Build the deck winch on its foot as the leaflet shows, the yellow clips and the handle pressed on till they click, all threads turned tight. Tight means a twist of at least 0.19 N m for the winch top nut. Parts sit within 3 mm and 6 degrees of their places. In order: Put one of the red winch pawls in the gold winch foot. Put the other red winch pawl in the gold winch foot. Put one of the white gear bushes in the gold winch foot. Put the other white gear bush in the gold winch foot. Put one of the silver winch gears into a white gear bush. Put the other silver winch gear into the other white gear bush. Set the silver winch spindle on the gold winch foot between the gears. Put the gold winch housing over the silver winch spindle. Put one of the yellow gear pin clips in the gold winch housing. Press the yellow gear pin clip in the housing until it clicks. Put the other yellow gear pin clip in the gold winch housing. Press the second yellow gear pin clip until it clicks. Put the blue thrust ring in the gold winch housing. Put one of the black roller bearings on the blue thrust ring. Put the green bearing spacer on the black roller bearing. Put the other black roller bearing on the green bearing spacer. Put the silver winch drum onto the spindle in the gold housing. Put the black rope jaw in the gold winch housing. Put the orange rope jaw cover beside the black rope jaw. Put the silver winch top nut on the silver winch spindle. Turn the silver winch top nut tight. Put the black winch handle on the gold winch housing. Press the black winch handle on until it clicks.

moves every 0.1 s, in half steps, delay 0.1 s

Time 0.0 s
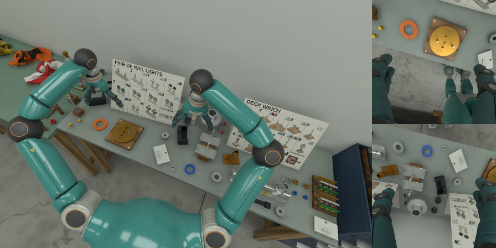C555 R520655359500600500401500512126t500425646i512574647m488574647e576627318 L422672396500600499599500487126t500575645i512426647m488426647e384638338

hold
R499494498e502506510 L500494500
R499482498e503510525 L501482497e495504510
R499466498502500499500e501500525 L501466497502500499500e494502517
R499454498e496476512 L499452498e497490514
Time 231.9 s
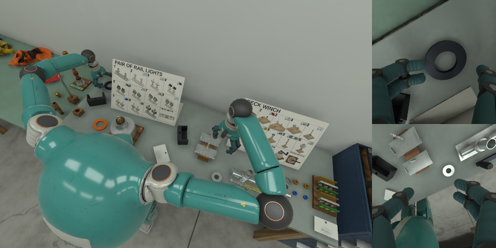C555 R555674351500600500568500427064t500458645i512540646m488540646e569628277 L387733485512599509578485561082t500579644i512480631m488480630e346657417

L500530498
L500528500
L502524500
L500518500
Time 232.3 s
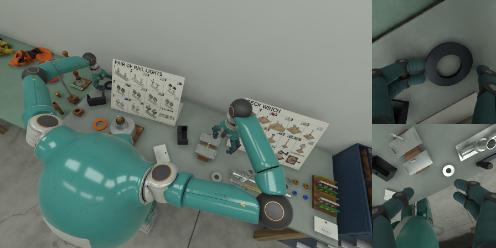C555 R555674351500600500568500427064t500458645i512540646m488540646e569628277 L387738485512599509578485561082t500579644i512480631m488480630e346660417

L500510500
hold
hold
L500504500t500492502i500501501m500501501
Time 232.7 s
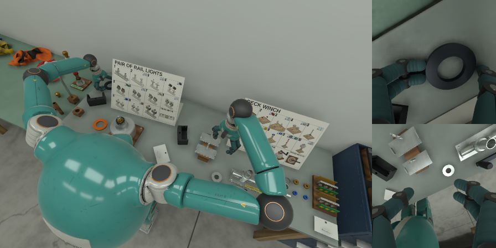C555 R555674350500600500568500427064t500458645i512540646m488540646e569628277 L387740485512599509578485561081t500579644i512481629m488481629e347661417

L500500500t500484502
hold
L500500500t500487501
Lt500500502i500502500m500501500
Lt500497503i500505498m500503499
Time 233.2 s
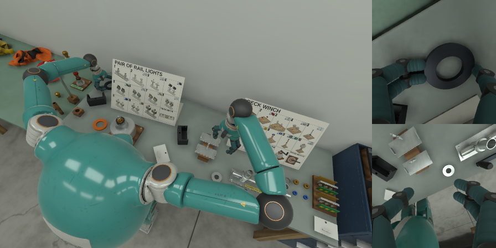C555 R555674351500600500568500427064t500458645i512540646m488540646e569628278 L388739485512599509578485561070t500569645i512480630m488482630e347660417

Lt500492504i500507497m500505498
Lt500489503
Li500505498
L500502500
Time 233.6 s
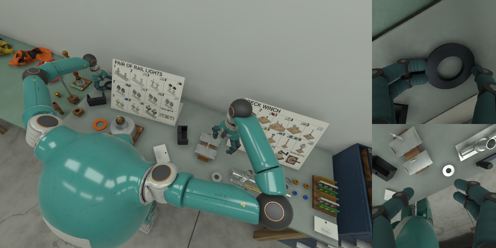C555 R555674351500600500568500427064t500458645i512540646m488540646e569628277 L387739485513599510578484561070t500570646i512482630m488484630e346660417

L500496500
L500488500
L500480500
L500476500
L500484500
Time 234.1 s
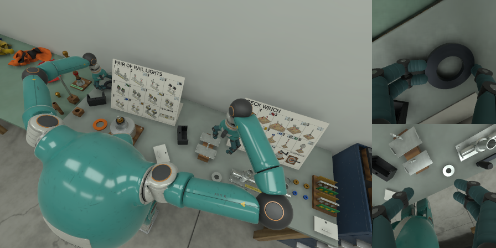C555 R555674351500600500568500427064t500458645i512540646m488540646e569628277 L387737485512599509578485561069t500569646i512482630m488484630e346659417

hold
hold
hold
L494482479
